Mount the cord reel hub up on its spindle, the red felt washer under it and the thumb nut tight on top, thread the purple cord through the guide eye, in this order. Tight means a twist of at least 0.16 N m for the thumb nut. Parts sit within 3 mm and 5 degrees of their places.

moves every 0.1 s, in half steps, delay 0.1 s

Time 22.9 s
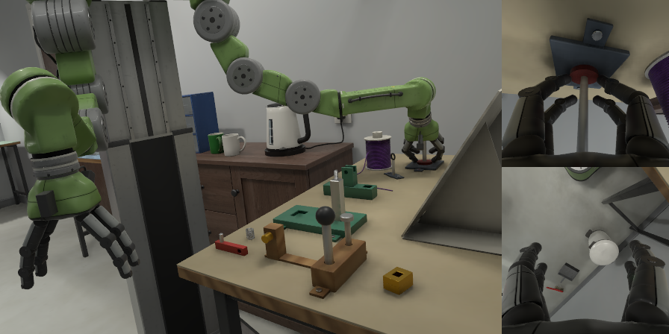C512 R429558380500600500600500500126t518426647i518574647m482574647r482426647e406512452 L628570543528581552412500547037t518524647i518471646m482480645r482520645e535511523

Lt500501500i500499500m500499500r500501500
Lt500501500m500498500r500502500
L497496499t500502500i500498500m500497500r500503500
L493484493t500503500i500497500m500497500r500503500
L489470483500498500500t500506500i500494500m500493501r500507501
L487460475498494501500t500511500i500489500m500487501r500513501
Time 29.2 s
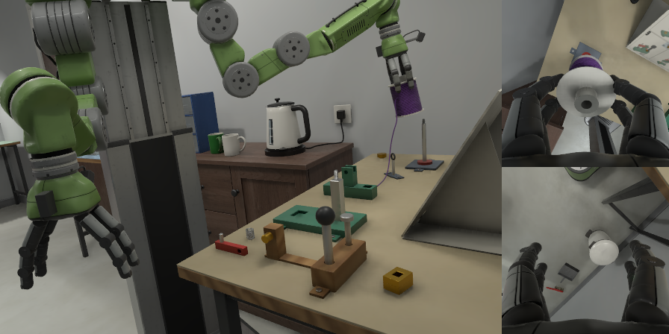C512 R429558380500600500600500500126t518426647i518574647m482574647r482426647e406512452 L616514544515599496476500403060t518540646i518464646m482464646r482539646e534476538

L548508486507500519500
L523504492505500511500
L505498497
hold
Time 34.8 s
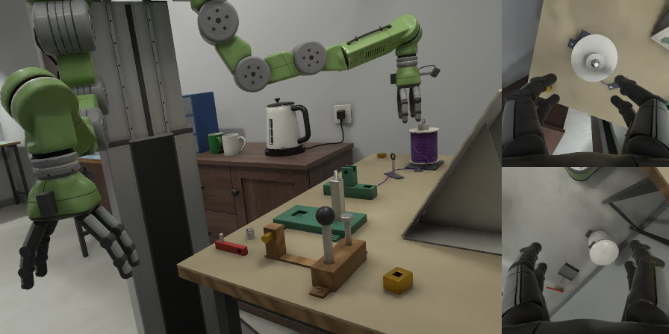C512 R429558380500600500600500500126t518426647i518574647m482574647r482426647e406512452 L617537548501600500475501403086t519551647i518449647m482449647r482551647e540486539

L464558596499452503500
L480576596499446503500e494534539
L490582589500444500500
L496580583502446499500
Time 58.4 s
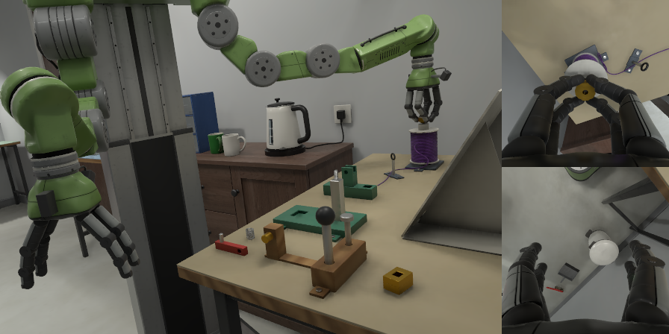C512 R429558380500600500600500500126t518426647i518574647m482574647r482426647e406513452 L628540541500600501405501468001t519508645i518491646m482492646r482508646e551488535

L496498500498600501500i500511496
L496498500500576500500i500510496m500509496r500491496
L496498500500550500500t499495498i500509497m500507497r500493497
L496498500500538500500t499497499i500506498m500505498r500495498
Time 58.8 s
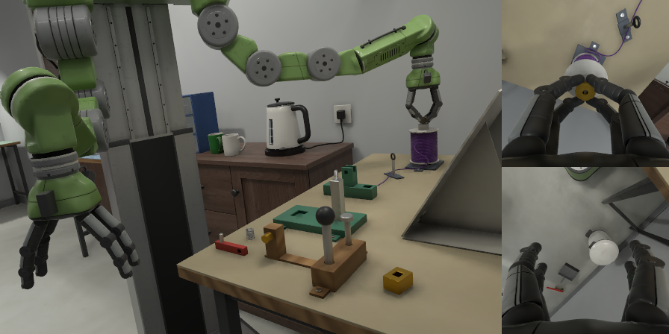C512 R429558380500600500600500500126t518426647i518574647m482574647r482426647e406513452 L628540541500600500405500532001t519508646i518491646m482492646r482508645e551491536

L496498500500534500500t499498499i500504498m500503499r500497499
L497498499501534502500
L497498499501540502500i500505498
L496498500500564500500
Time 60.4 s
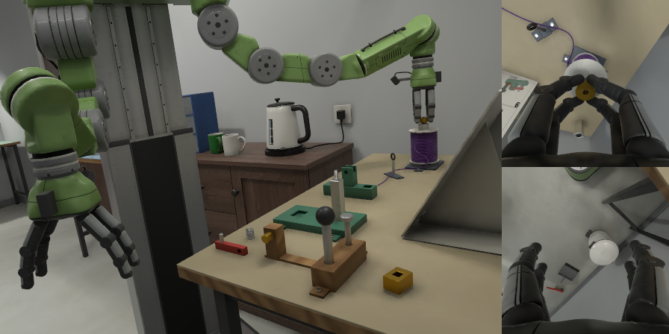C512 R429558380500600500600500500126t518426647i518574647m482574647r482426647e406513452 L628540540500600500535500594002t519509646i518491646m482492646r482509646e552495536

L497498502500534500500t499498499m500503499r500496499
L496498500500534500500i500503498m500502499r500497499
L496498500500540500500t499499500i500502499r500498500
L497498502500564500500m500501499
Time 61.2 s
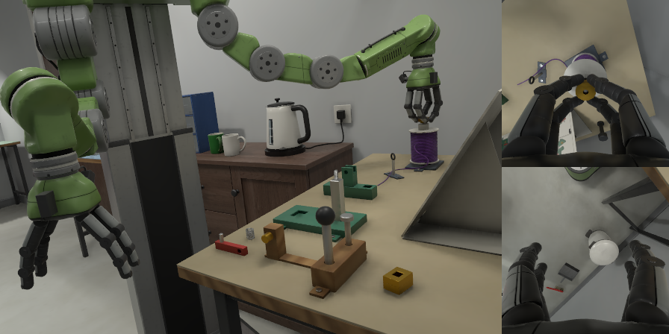C512 R429558380500600500600500500126t518426647i518574647m482574647r482426647e406513452 L628540540500600500596500527003t519509647i518490647m482491646r482510646e553497536

L497498502500550500500t499499500
L496498500500536500500i500501500
L497498499500534500500
L498498501499534498500i500501499
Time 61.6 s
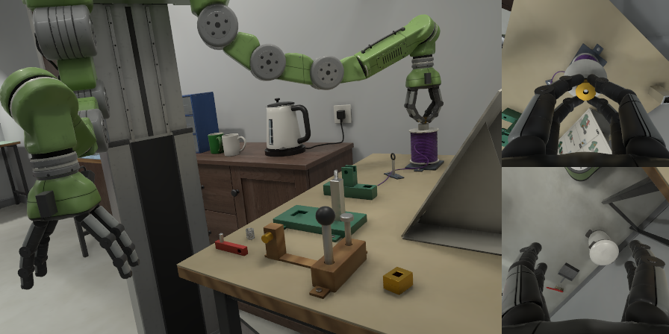C512 R429558380500600500600500500126t518426647i518574647m482574647r482426647e406513452 L627540540500600500599501488003t519510647i518490647m482491646r482510647e553497536

L497498502499540498500
L496500500500564500500
L497500499500582500500
L497498499500558500500
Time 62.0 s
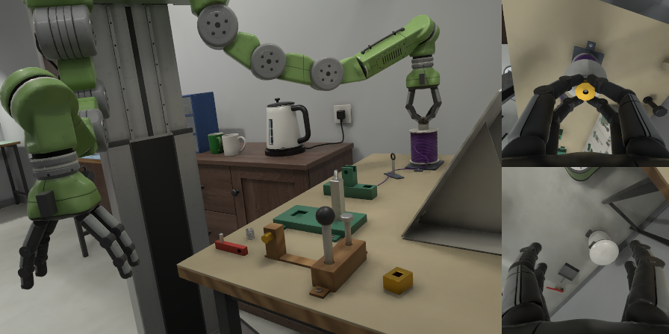C512 R429558380500600500600500500126t518426647i518574647m482574647r482426647e406513452 L628540540500600500586500449003t519509647i518490647m482491646r482510647e553498536

hold
hold
hold
L497498502500498500500t500501500i500501500m500499500r500500499
L497498502500488500500t500504500i500497500m500496500r500504500
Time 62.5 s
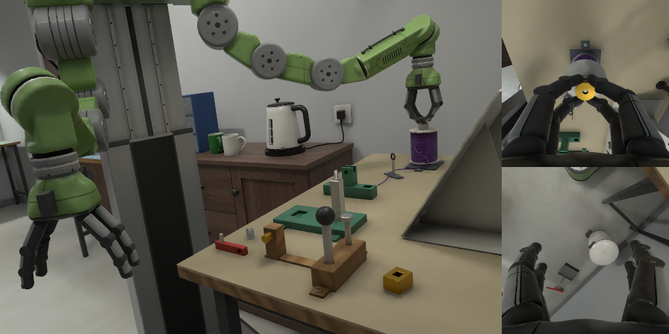C512 R429558380500600500600500500126t518426647i518574647m482574647r482426647e406513452 L628540540500600500576500435003t519509647i518490647m482491646r482509647e553498536

L497498502500450500500t499508500i500493500m500492500r500508500
L497498499502414499500t499508500i500492500m500491500r500509501
L497498499501396497500t499507499i500492500m500492500r500508500
L497498499499390498500t500503499i500496500m500496500r500505500
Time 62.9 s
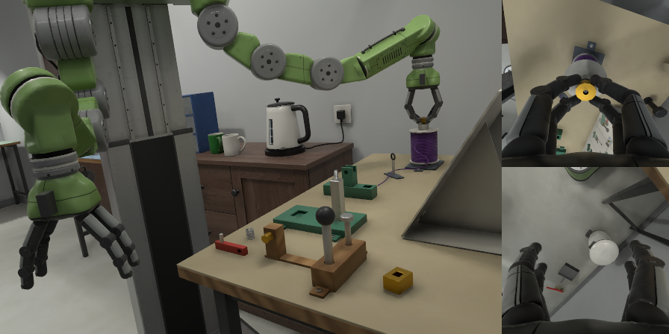C512 R429558380500600500600500500126t518426647i518574647m482574647r482426647e406513452 L628540541500600501594500466015t518516647i518485647m482485646r482515646e553498536

L497496502500388500500t500501500m500499500r500501500
L496498500500388500500
L497498499499388498500i500501500
L497498499499388498500
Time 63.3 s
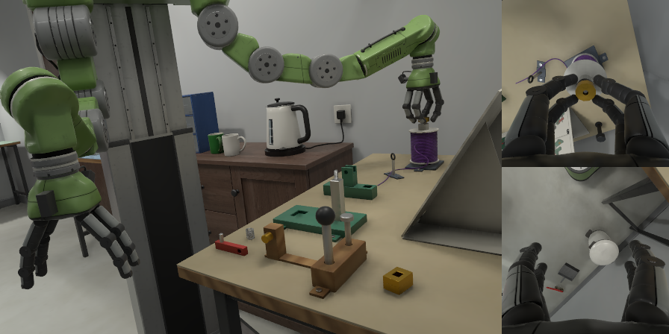C512 R429558380500600500600500500126t518426647i518574647m482574647r482426647e406513452 L627540541500600501588500548022t518519647i518481647m482481646r482519647e552496536

L498496501500388500500e500490500
L497496502500388500500
L497498499500388500500
L497498499500388500500
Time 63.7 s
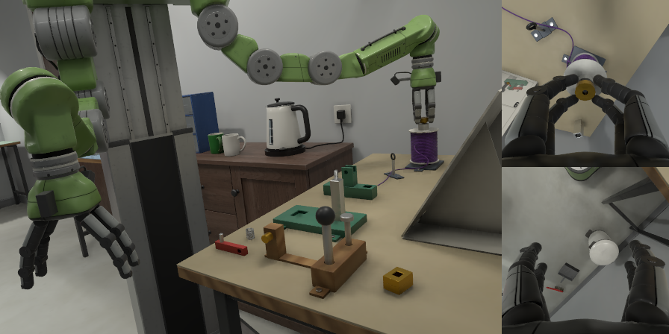C512 R429558380500600500600500500126t518426647i518574647m482574647r482426647e406513452 L628540541500600501521499598021t518519647i518482646m482481646r482519647e552493536

L497496499499388498500
L497496502499388498500e497490499
L497498502500388500500
L497498499500388500500
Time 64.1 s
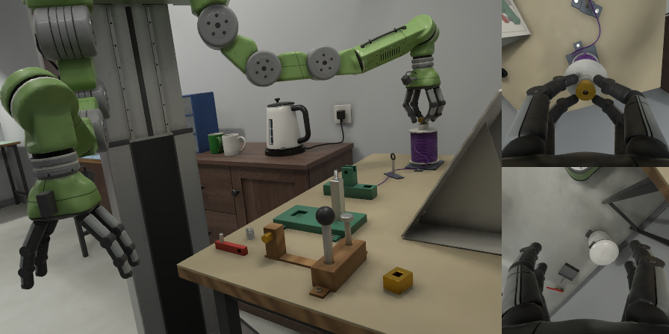C512 R429558380500600500600500500126t518426647i518574647m482574647r482426647e406513452 L628540541500600500440500580021t518519647i518482646m482481646r482519647e551490536

L497498499499388498500
L496498500499388498500
L497498502500388500500e500486500
L498496501500388500500
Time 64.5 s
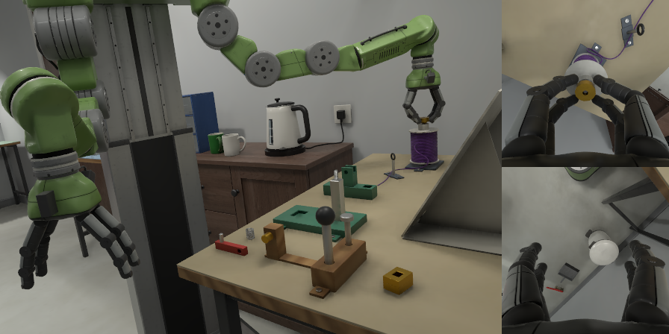C512 R429558380500600500600500500126t518426647i518574647m482574647r482426647e406513452 L628540540500600500400500506021t518519647i518482646m482481646r482519647e551486536

L497496499500388500500
L496498500501388497500e499494498
L496498500501388497500e499506498
L497498499500388500500e502502499
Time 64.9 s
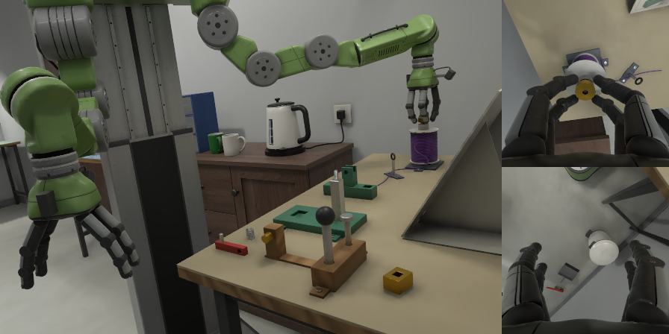C512 R429558380500600500600500500126t518426647i518574647m482574647r482426647e406513452 L628540541500600500430500429021t518519647i518482646m482481646r482519647e550483536

Re502498499 L498496501500388500500e504502500
L497498502500388500500
Re502498499 L496498500499388498500e499496498
Re502496499 L497496499501396497500e499504498
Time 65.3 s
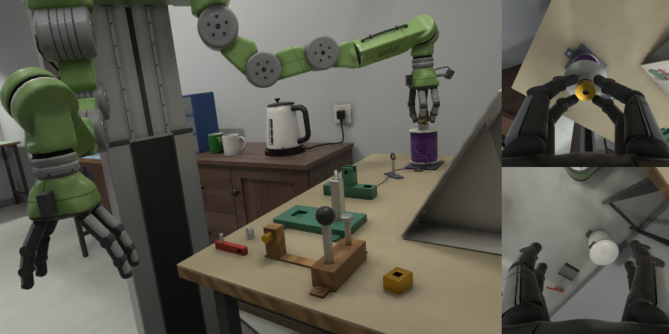C512 R429558380500600500600500500126t518426647i518574647m482574647r482426647e406513452 L628540541500600500508500400021t518519647i518482646m482481646r482519647e551483536

L497498499502436499500
L497498499500478500500
L497498502500496500500
hold
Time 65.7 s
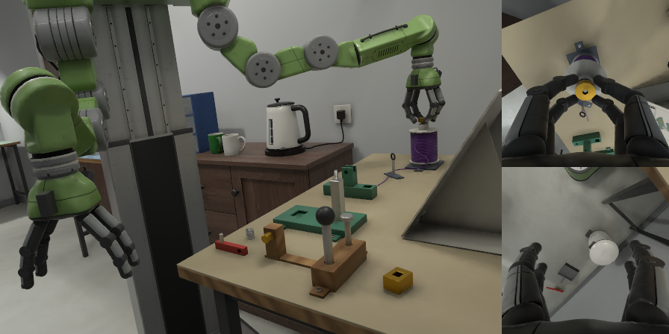C512 R429558380500600500600500500126t518426647i518574647m482574647r482426647e406513452 L628540540500600501555500417021t518519647i518482646m482481646r482519647e550483535

Lt500497500i500502500m500502500r500497500
Lt500495500i500505500m500504500r500495500
Lt500495500m500504500r500495500
L497496499498504501500t500495500i500505500m500504500r500495500
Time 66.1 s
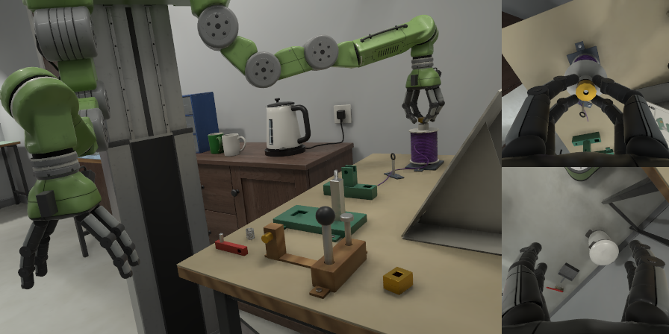C512 R429558380500600500600500500126t518426647i518574647m482574647r482426647e406513452 L628540541500600501555501417017t518516647i518483646m482483646r482517647e550483536

L497496499498512501500t500495500i500505500m500504500r500495500
L498498501500546500500t500499500m500504500
L497498502499580498500t500498499i500502499m500501500r500498499
L496498500500598500500t500495498i500508497m500506498r500491496
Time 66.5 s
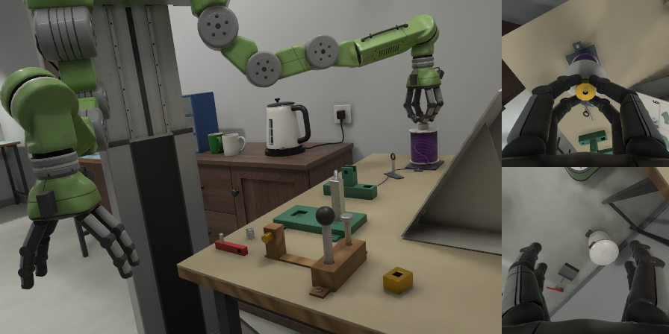C512 R429558380500600500600500500126t518426647i518574647m482574647r482426647e406513452 L628540541500600500541500409008t518511647i518487647m482487646r482513647e551483536

L496500500500604500500t500490496i500514494m500511495r500484493
L496498500500604500500t500489495i500517492m500515493r500482492
L497496502500604500500t500490496i500515493m500514494r500484493
L497496502500606500500m500512495r500486494
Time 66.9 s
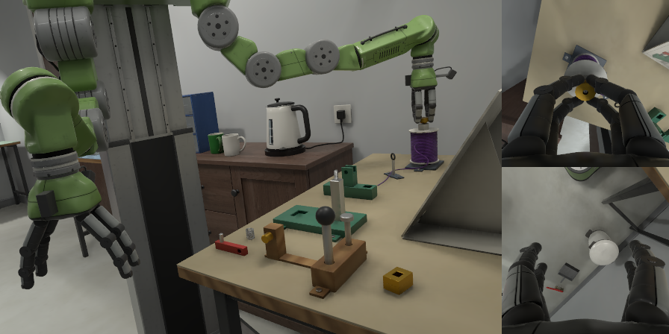C512 R429558380500600500600500500126t518426647i518574647m482574647r482426647e406513452 L628540541500600500466500406001t519508645i518491646m482491645r482508645e551486536

L497496502499606498500i500513494r500487494
L496496500500604500500t499493497i500513495m500510496r500488495
L497496499500604500500i500511496m500508497r500489496
L497496499500606500500t499495498i500510496m500507497r500491497
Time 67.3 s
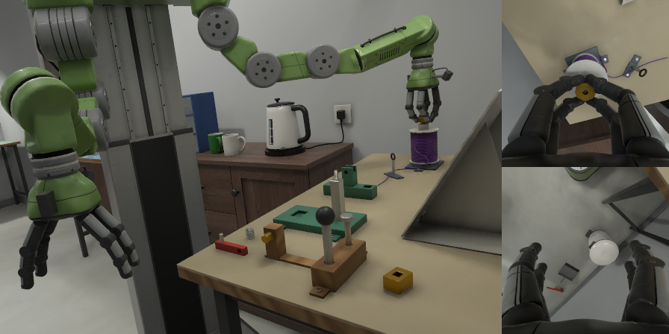C512 R429558380500600500600500500126t518426647i518574647m482574647r482426647e406513452 L628540541500600500409500459000t520506645i518491646m482492645r482508645e551489536

L496496500500606500500t499496498i500509496m500506497r500492497
L496496500500604500500t499497498i500508497m500505498r500493497
L497498502500604500500t499498499i500506498m500503499r500495498
L497496502500606500500r500496498
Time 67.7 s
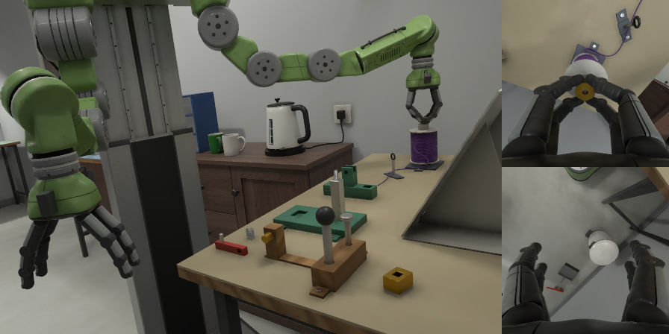C512 R429558380500600500600500500126t518426647i518574647m482574647r482426647e406513452 L628540541500600500407500537001t520507645i518490646m482492645r482508646e552492536

L496496500500606500500
L496498500500604500500i500506498
L496498500500604500500m500503499
L496498500500606500500t499498499i500505498r500496499
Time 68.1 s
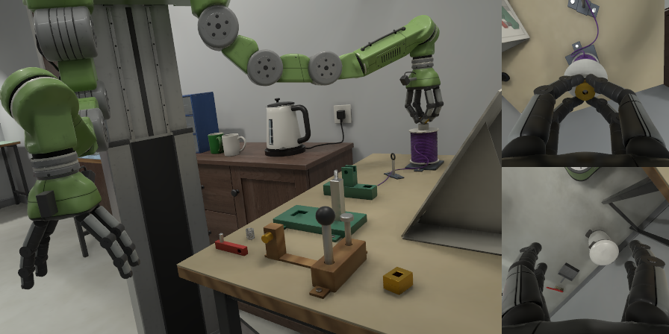C512 R429558380500600500600500500126t518426647i518574647m482574647r482426647e406513452 L628540541500600500462500593001t519507646i518490646m482491646r482508646e552494536

L496498500500606500500
L496496500500604500500
L497498502500604500500m500502499
L497498502500606500500
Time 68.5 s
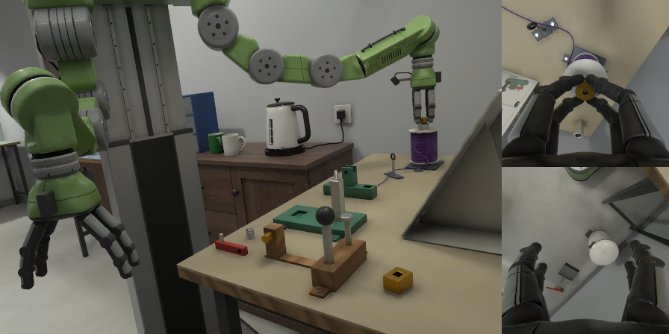C512 R429558380500600500600500500126t518426647i518574647m482574647r482426647e406513452 L628540540500600500540500592002t519508646i518490646m482491646r482509646e553496536

L497498502502606499500t499499500
L497498502502604499500
L496498500500604500500
L497498502500606500500i500504499r500497499
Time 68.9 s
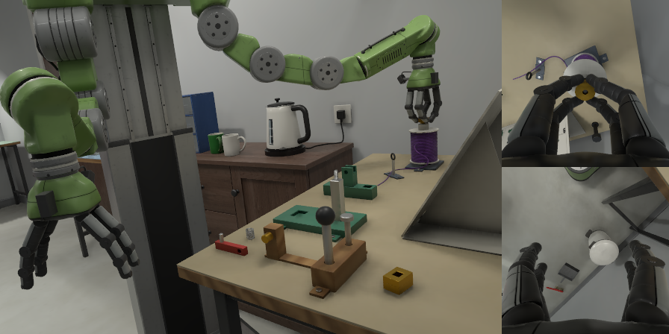C512 R429558380500600500600500500126t518426647i518574647m482574647r482426647e406513452 L628540540500600500594500535002t519508646i518490646m482491646r482508646e553498536

L497498502500606500500m500501500
L497498502500604500500t499499500i500503499r500498499
L497498502500598500500t499500500
L497498502500560500500i500502499m500500499r500499500
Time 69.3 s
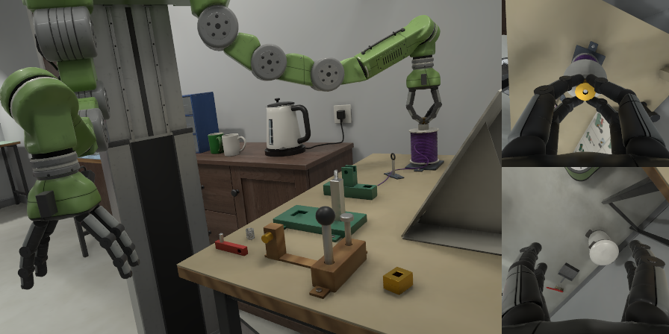C512 R429558380500600500600500500126t518426647i518574647m482574647r482426647e406513452 L628540540500600500590500457002t519508646i518490647m482491646r482509646e554499536

L497498502500520500500m500499500
Lt499500500
L498498501499500498500
hold
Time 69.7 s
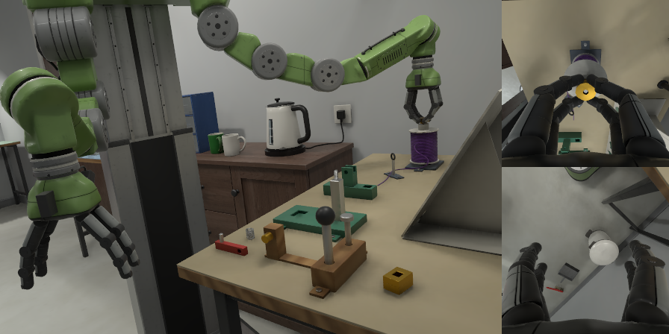C512 R429558380500600500600500500126t518426647i518574647m482574647r482426647e406513452 L627540541500600500575501434002t519509646i518490646m482491646r482509647e554499536

hold
L497498502500494500500
L497498502500484500500t499502500i500499500m500498501r500501500
L498498501500450500500t499506500i500495500m500494501r500506500
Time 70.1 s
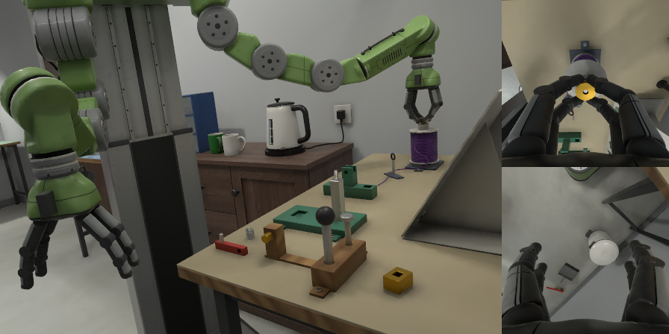C512 R429558380500600500600500500126t518426647i518574647m482574647r482426647e406513452 L628540541500600500576500435003t519509647i518490646m482490646r482509647e554499536

L498498501500414500500t499509500i500492500m500492500r500509500
L497498502500394500500t500509500i500491500m500492500r500510500
L497498502500388500500i500493500m500494500r500508500
L497498499500386500500t500502500i500497500m500497500r500504500
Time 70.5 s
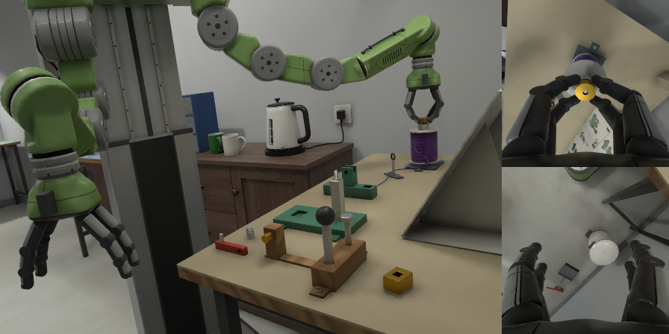C512 R429558380500600500600500500126t518426647i518574647m482574647r482426647e406513452 L628540541500600500599500485017t518517647i518484646m482484646r482516646e553498536

L497496499500386500500m500499500r500501500
L496498498500388500500t500499500r500499500
L497496499500388500500
L496498500500388500500i500501500e499494498
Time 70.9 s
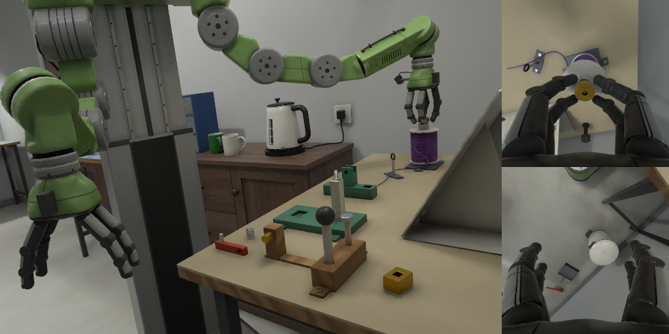C512 R429558380500600500600500500126t518426647i518574647m482574647r482426647e406513452 L628540541500600500576500565022t518519647i518481646m482481646r482519646e553495536

L496498500500388500500
L498496501500388500500
L498496501500388500500
L496498500500388500500
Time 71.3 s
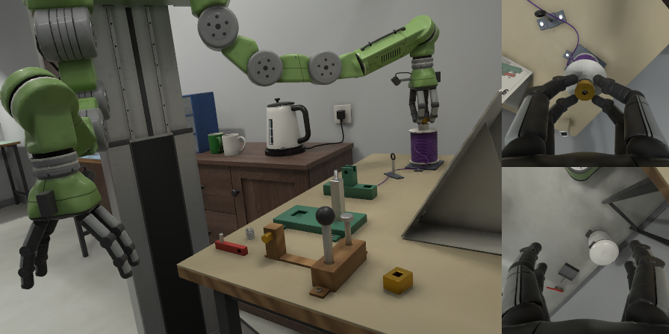C512 R429558380500600500600500500126t518426647i518574647m482574647r482426647e406513452 L628540541500600500500500600021t519518646i518482646m482481646r482519646e552493536

L496498500500388500500e499488498
L497498499500388500500
L497498499500388500500
L497498499500388500500
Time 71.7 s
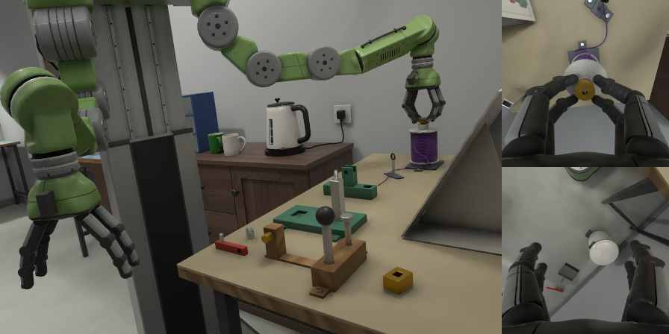C512 R429558380500600500600500500126t518426647i518574647m482574647r482426647e406513452 L628540541500600500424500565021t519518646i518482646m482481646r482519646e552490536

L497498502500388500500e497486499
L497496502501388497500
L498496501502388499500
L497498499500388500500e503484498
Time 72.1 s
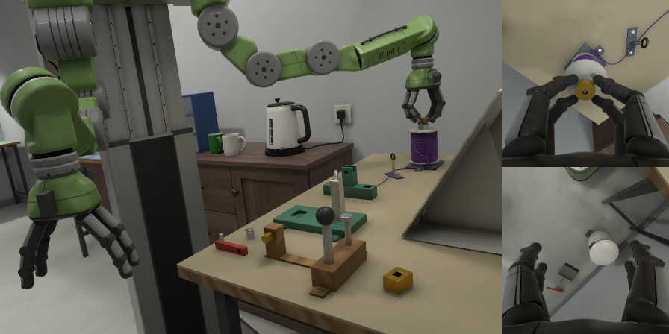C512 R429558380500600500600500500126t518426647i518574647m482574647r482426647e406512452 L628540541500600500401500485021t519518646i518482646m482481646r482519646e551486536

L497496499499388498500e502498499
L496498500499388498500e502504499
L497496502500388500500e502500499
L498498501500386500500e502498499
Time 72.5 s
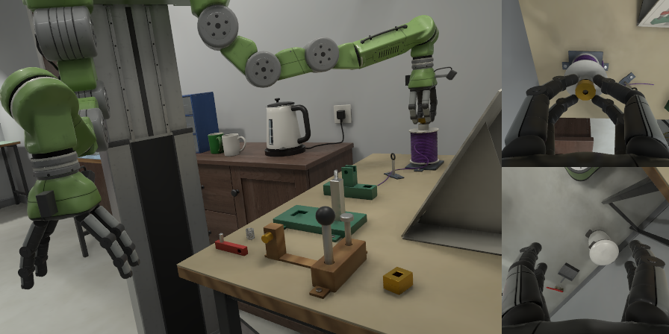C512 R429558380500600500600500500126t518426647i518574647m482574647r482426647e406513452 L628540541500600500446500416021t519518646i518482646m482481646r482519646e551484536

L497498499500386500500
L497498499500388500500e499494498
L496496500502396499500e499502498
L496498500500436500500
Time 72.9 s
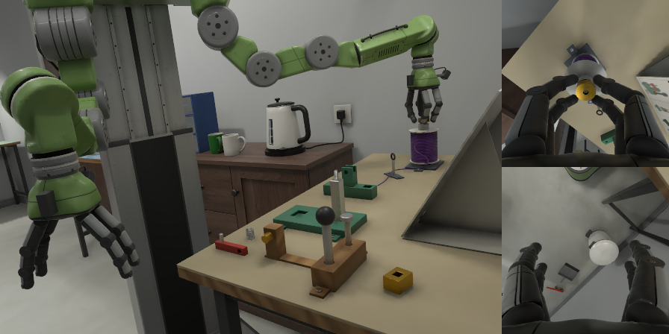C512 R429558380500600500600500500126t518426647i518574647m482574647r482426647e406513452 L628540541500600500529500404021t519518646i518482646m482481646r482519646e551483536

L497496499500478500500
hold
hold
Lt500497500i500502500m500502500r500498500
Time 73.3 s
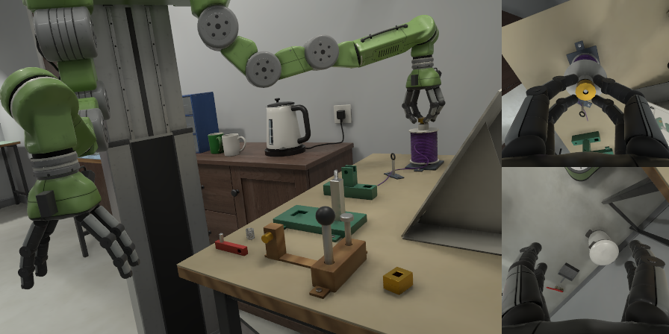C512 R429558380500600500600500500126t518426647i518574647m482574647r482426647e406513452 L628540541500600500556500417021t519518646i518482646m482481646r482519646e551483536

L496500500t500495500i500504500m500504500r500496500
L496500500499504498500
L498498501499512498500t500495500i500504500m500504500r500496500
L498496501500544500500t500495500i500504500m500504500r500496500
Re502498499 L497498499500578500500i500504500m500504500r500496500e504518500
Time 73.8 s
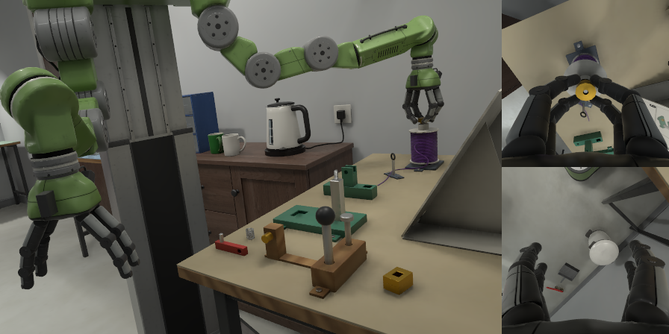C512 R429558380500600500600500500126t518426647i518574647m482574647r482426647e406513452 L628541541500600500552500415012t519513647i518485646m482485646r482515646e550483536

L497498499500596500500i500504500m500504500r500501500
L496498500500602500500t500497499i500504499m500504499r500496499
L496498500500602500500t499493497i500510496m500510496r500490496
L496498500500602500500t499489495i500515493m500516493r500483493
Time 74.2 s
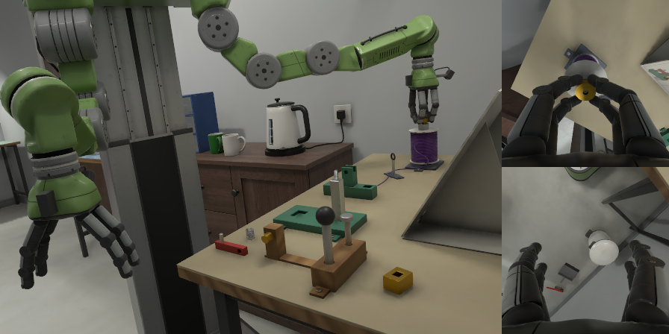C512 R429558380500600500600500500126t518426647i518574647m482574647r482426647e406512452 L628540541500600500487500401005t519510647i518489647m482488647r482513646e551487536

L496498500500602500500
L497496502500604500500m500512495r500488495
L497496502500604500500t499493496i500511495
L497496502499596498500t499494497i500510496m500509496r500491496
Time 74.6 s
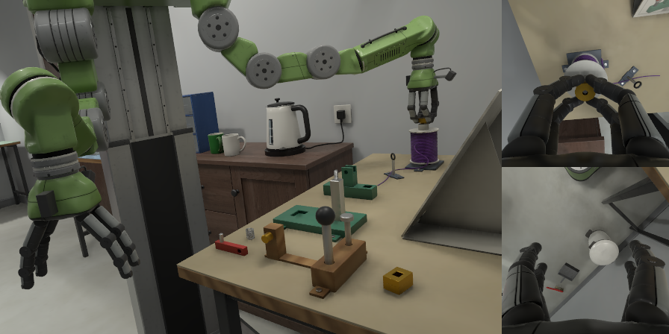C512 R429558380500600500600500500126t518426647i518574647m482574647r482426647e406512452 L628541541500600500421500439000t519507645i518491645m482491645r482508645e551490536

L496496500499558498500
L496496500500520500500i500509496
Li500510496
hold
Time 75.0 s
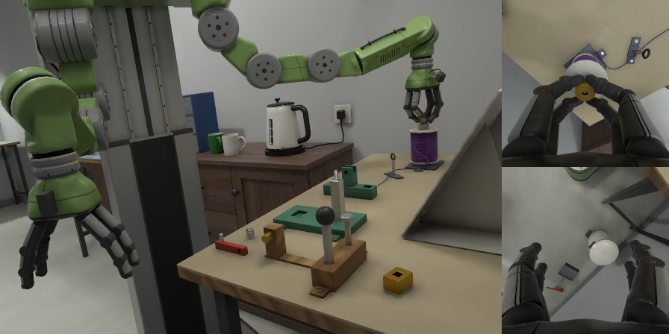C512 R429558380500600500600500500126t518426647i518574647m482574647r482426647e406512452 L628541541500600500402500481000t519507645i518491646m482491645r482508645e551492536

hold
hold
L498496501500516500500
L498496501500534500500
L496496500500540500500
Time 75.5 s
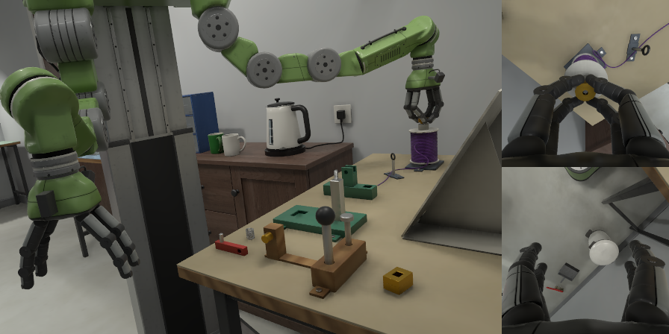C512 R429558380500600500600500500126t518426647i518574647m482574647r482426647e406512452 L628541541500600500401500489000t519507645i518491646m482491645r482509645e552491536

L496496500500538500500
L497496502500538500500
L497496502500540500500
L496496500500540500500
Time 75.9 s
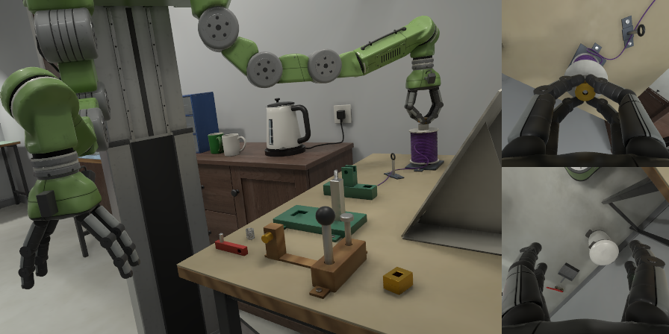C512 R429558380500600500600500500126t518426647i518574647m482574647r482426647e406512452 L628541541500600500402500519000t519507645i518491646m482491645r482509645e552492536

L496496500499538498500t499494498i500509496m500508497r500492497
L497496499499538498500
L496496500502538499500t499495498i500507497m500507497r500494497
L496496500502540499500t499496498m500506497
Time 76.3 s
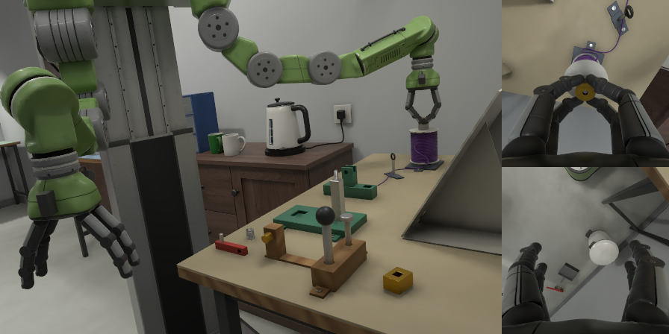C512 R429558380500600500600500500126t518426647i518574647m482574647r482426647e406512452 L628541541500600500412500547000t519507646i518491646m482491646r482509645e552494536

L498496501500540500500i500506498m500505498r500495498
L498496501500538500500t499498499i500505498m500504498r500496499
L496496500500538500500m500504499r500496499
L496496500500538500500t499497499i500506498m500505498r500495498
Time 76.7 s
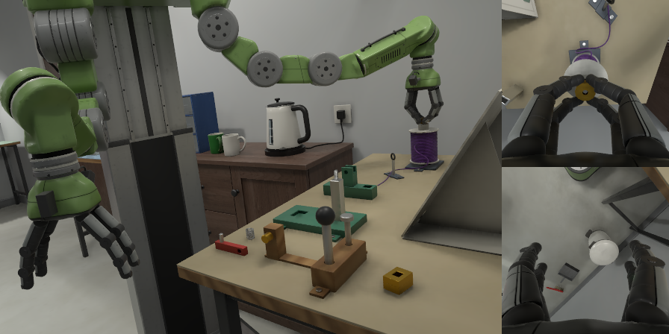C512 R429558380500600500600500500126t518426647i518574647m482574647r482426647e406512452 L628541541500600500430500571001t519508646i518490646m482490646r482509646e552494536

L497496502500538500500m500506498r500494498
L496496500500540500500i500505499m500504499r500496499
L496496500500540500500t499498499
L497496499500538500500r500497499
